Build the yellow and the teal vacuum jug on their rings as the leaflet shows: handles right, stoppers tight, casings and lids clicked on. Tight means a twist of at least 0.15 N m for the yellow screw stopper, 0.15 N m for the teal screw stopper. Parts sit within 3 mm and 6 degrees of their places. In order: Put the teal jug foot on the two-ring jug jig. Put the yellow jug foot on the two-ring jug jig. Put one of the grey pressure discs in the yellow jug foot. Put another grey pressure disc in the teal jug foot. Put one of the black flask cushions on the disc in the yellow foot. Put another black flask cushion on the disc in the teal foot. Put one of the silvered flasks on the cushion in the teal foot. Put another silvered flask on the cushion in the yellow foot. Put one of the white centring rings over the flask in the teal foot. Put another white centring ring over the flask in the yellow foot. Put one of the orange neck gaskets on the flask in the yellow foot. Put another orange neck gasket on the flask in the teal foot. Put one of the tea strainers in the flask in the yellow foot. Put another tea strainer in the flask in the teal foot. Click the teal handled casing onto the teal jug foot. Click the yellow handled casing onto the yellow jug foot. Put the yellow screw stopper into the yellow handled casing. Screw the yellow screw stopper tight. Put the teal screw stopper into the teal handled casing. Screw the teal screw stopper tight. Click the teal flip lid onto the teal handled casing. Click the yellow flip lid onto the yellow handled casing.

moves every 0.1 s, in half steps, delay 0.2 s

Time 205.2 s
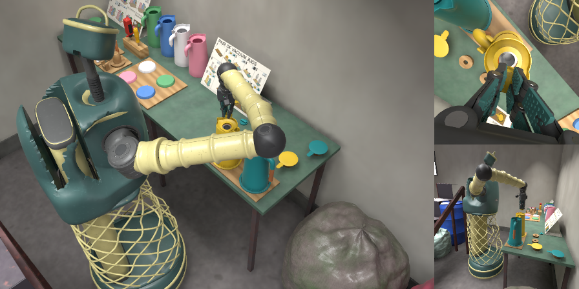C549 R509835597501600501404500528011e542758483

hold
hold
hold
hold
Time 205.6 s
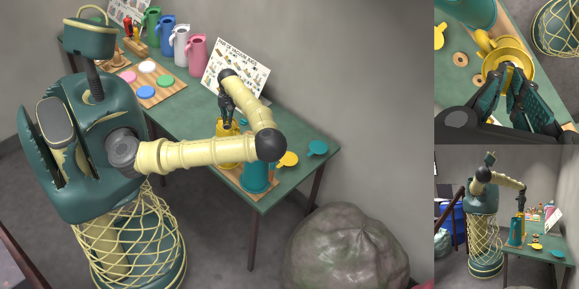C549 R509841595500600499401500516011e543761482

R498500502
hold
R498500502
hold
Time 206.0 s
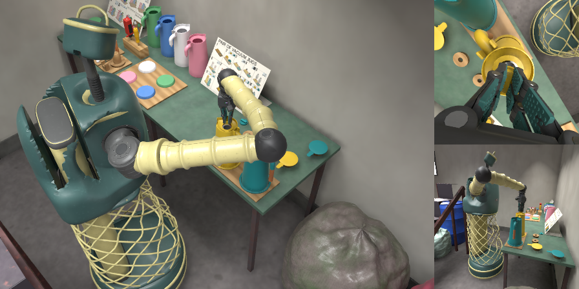C549 R509841595500600499401500516011e543761483

hold
R500498500
R500500500500496500500
R498510500500484500500
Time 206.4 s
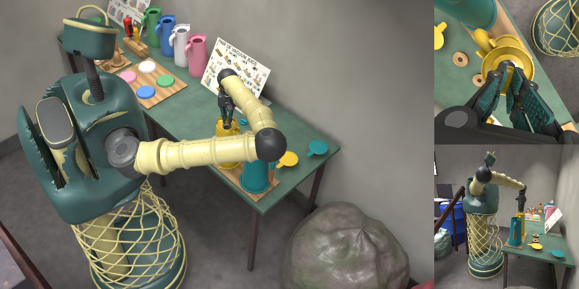C549 R509841595500600499401500516011e543761483

R498522498502470500500
R498528498502464500500e505522497
R498526498500468500500e506524501
R498526498500480500500
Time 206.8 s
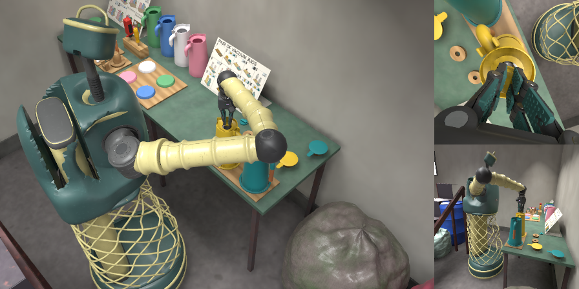C549 R508844595500600500400500500011e543762483

R498522498500496500500
R498512500500524500500
R498508502500554500500e500498502
R500508502500578500500e500498502
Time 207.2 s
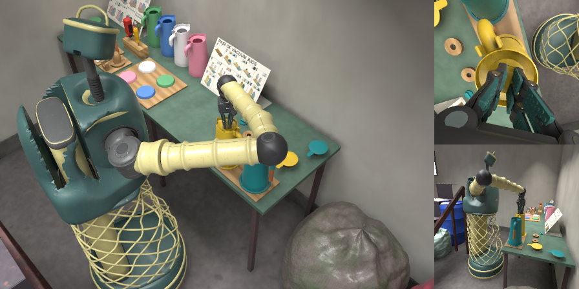C549 R508848595500600500400500491011e544766483

R500508500500596500500e498492502
R500508500500602500500e498490500
R500508500500602500500e498490500
R500508500500604500500e498490502
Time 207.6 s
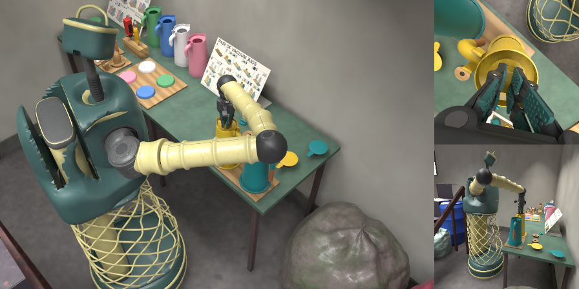C549 R508849595500600500414500551011e544764484

R500508500500604500500e497486505
R500508500500602500500e497488505
R502508500500604500500e498490500
R502506500500604500500e497486503
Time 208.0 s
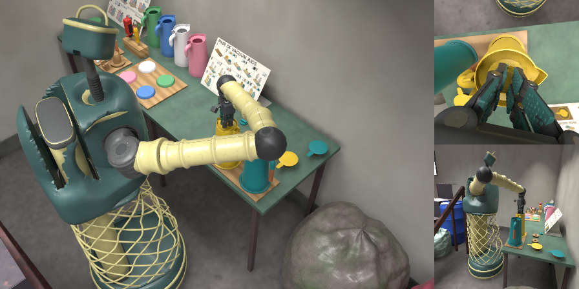C549 R508849595500600500474500597011e543761484

R502506498500604500500
R502508498500604500500e496488501
R502508498500604500500e498492500
R502508500500604500500e498490502
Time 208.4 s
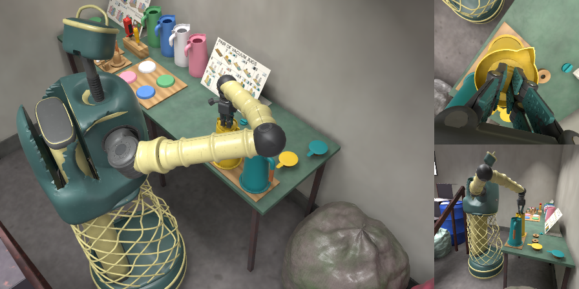C549 R508849595500600500549500587011e542757485

R502508500500604500500e495484507
R500508498500602500500e495482503
R500506498500602500500e495484503
R502506498500602502500
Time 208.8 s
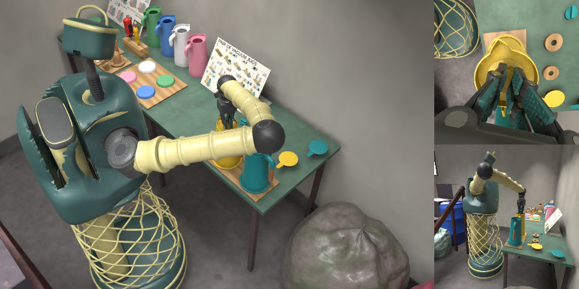C549 R508849595500600500596500527011e541754486

R502506498500604502500e495482503
R498506500500604500500e495484507
R498506500500604500500
R500506498502604500500e493482504
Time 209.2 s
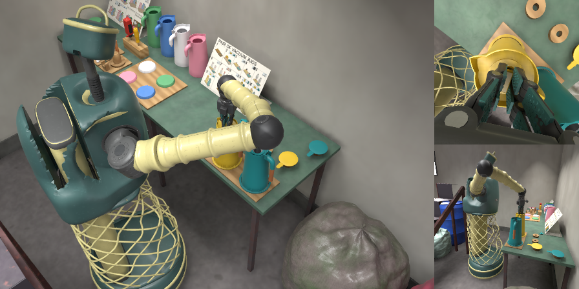C549 R508849595500600500588500452011e540750487

R500506498502604500500
R500506500502604500500e493482506
R498506500502602500500
R500506500502602500500e490476508
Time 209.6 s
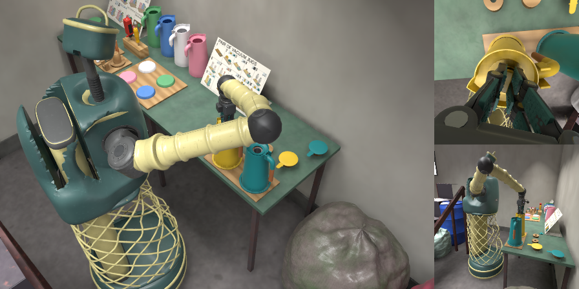C549 R508849595500600500528500404011e538745489

R498506500500602500500
R498506500500604500500e490474510
R500506500502592500500
R500506500502576502500e491482506
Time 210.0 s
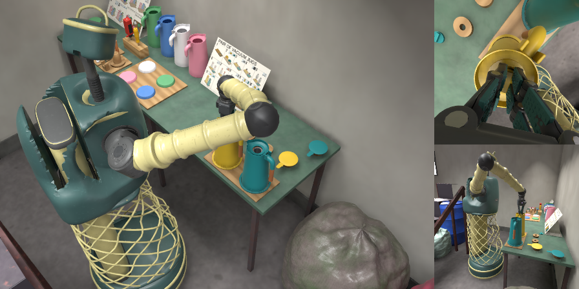C549 R508849595500600500453500412011e535739491

R498502500500548500500
R498498502500520500500
hold
R500498500
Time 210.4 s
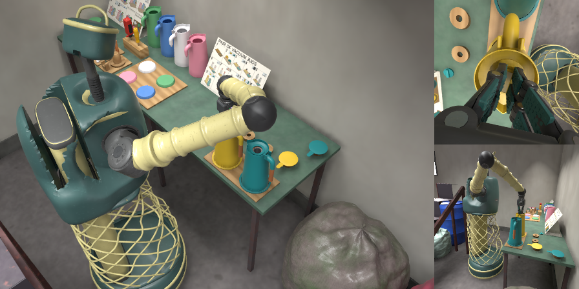C549 R508849595500600500418500443011e533734493

hold
hold
R498498502500500500533
R500498500
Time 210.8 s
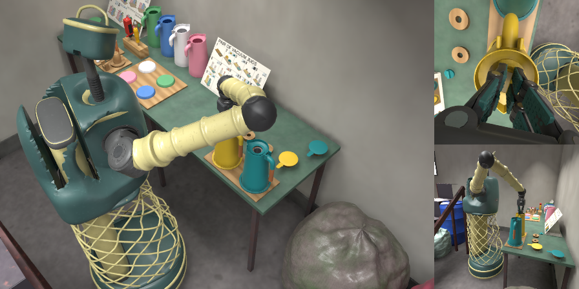C549 R508849595500600500418500443011e533734492

hold
hold
hold
R498500500500480500500e505512495
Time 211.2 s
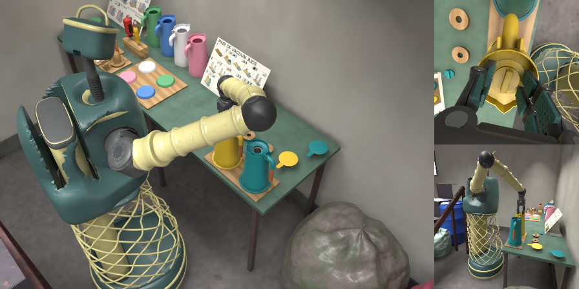C549 R508849595500600500418500443044e533734492

R498498502500454500500
R500500500500428500500e510524492
R500500500500410500500e514530489
R498500500500402500500e514530489
